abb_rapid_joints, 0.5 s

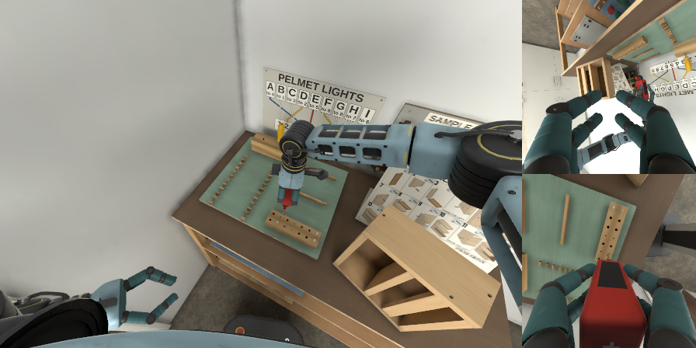R joints 91 13 -112 82 -86 68 69, 482 -21 265, 1 1 -100, -100 4 -1, 33, tips 20 -23 130, 19 26 130, -19 23 130, -19 -25 131. L joints 66 124 -137 136 -13 35 -70, 182 220 293, 42 -81 -41, 91 39 17, 18, tips 19 17 131, 19 -17 131, -19 -17 131, -19 16 131. Torso joints 913. Base. Head 8 52. Camera 128 12 806, 61 8 -79, 14 -99 0
T_ROB_R: MoveAbsJ [91.2,13.3,-112.3,81.7,-85.8,67.9,69.5], vmax, fine, tool0;
T_ROB_R: g_MoveTo 33.3;
T_ROB_R: Set_thumb [20.2,-23.1,129.8];
T_ROB_R: Set_index [18.6,26.4,130.2];
T_ROB_R: Set_middle [-18.6,23.1,129.9];
T_ROB_R: Set_ring [-18.6,-25.3,130.7];
T_ROB_L: MoveAbsJ [65.6,124.2,-137.3,136.3,-13.1,35.5,-70.2], vmax, fine, tool0;
T_ROB_L: g_MoveTo 17.7;
T_ROB_L: Set_thumb [18.5,16.8,131.2];
T_ROB_L: Set_index [18.6,-17.2,131.2];
T_ROB_L: Set_middle [-18.6,-16.7,130.9];
T_ROB_L: Set_ring [-18.6,16.4,131.0];
Set_torso [912.9];
Set_base [0.0,0.0,0.0];
Set_head [7.9,51.9];

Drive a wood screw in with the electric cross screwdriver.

T_ROB_R: MoveAbsJ [84.2,5.3,-113.0,68.5,-85.6,66.6,63.2], vmax, fine, tool0;
T_ROB_R: g_MoveTo 18.7;
T_ROB_R: Set_thumb [18.8,12.9,110.8];
T_ROB_R: Set_index [17.6,-28.6,84.2];
T_ROB_R: Set_middle [-19.6,-27.9,89.9];
T_ROB_R: Set_ring [-19.6,28.8,84.7];
T_ROB_L: MoveAbsJ [65.6,124.2,-137.4,136.3,-13.1,35.5,-70.3], vmax, fine, tool0;
T_ROB_L: Set_thumb [19.0,16.8,131.3];
T_ROB_L: Set_middle [-18.6,-16.2,131.1];
T_ROB_L: Set_ring [-18.6,16.6,131.1];
